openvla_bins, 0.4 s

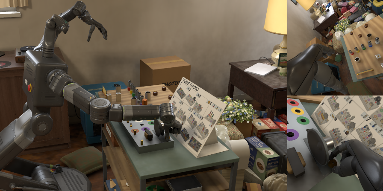R 123 208 1920, -15 86 48, 58 -31 75, 3, tips 4 33 125, 27 57 126, 7 44 69, -10 41 62, -22 41 56. L -293 -360 2379, -1 92 39, -88 18 -44, 96, tips 15 12 123, 21 -106 124, 4 -106 125, -13 -107 122, -28 -104 102. Base. Camera 1006, 1 -92 -39

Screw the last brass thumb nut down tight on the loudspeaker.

128 128 128 128 128 128 0 131 130 125 126 128 127 128 128 128 128 128 128 128 128 128 128 128 128 128 128 128 255 128 128 128 128 128 128 128 128 128 128 128 128 128 128 128 128 128 128
